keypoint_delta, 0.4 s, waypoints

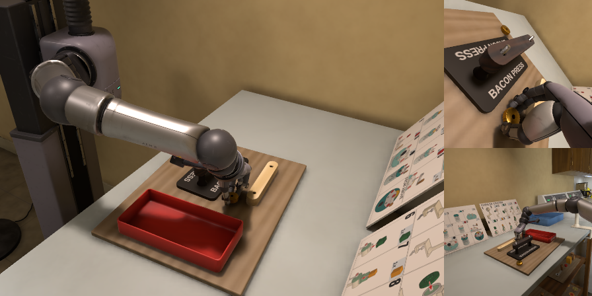R 34 532 635, 0 100 0, 46 0 89, 22, tips 13 22 104, 20 55 105, 5 57 105, -8 36 47. Base. Camera 559, 1 54 84, 100 -3 0

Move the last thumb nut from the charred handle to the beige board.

R500498500496500496504500504t500496500i500504500m500503500r500499501 B500500500
